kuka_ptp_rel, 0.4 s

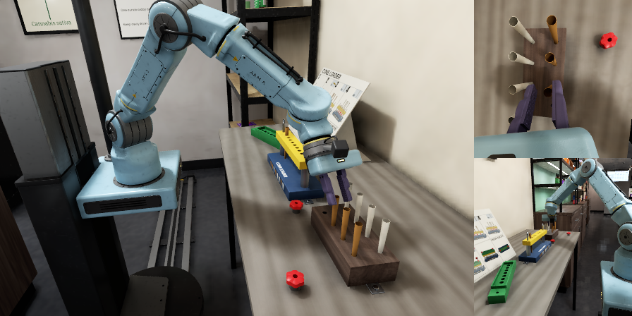R joints 51 42 24 92 -81 48 -100, 535 -428 112, 12 -55 -82, -98 -22 0, 25. Torso joints 509. Base. Camera 295 -897 428, 10 91 -40, 99 -12 -4

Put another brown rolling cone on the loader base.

PTP_REL {A1 -0.11, A2 0.03, A3 0.00, A4 -0.17, A5 0.09, A6 0.22, A7 -0.19}
GRIP(10.1)
